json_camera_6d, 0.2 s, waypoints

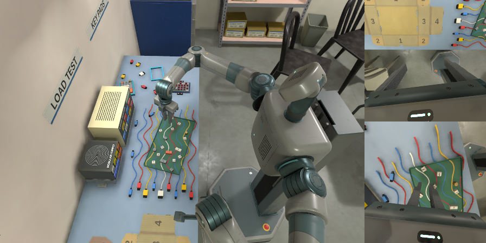R -82 -10 1310, 2 58 81, 81 47 -35, 26. L 79 373 772, 1 58 81, -10 -81 58, 128. Base. Camera 1119, -1 -58 -81
{"right": {"position": [-0.082, -0.010, 1.310], "rotation": [0.589, -0.662, 0.463, 0.808, 0.471, -0.355], "gripper": 0.026}, "left": {"position": [0.079, 0.373, 0.772], "rotation": [-0.995, 0.089, -0.047, -0.100, -0.806, 0.583], "gripper": 0.128}, "base": [0.000, 0.000, 0.000]}

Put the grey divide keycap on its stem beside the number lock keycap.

{"right": {"position": [-0.096, 0.068, 1.267], "rotation": [0.757, -0.536, 0.373, 0.653, 0.609, -0.450], "gripper": 0.026}, "left": {"position": [0.078, 0.373, 0.772], "rotation": [-0.995, 0.089, -0.047, -0.100, -0.807, 0.582], "gripper": 0.128}, "base": [0.001, 0.000, 0.000]}
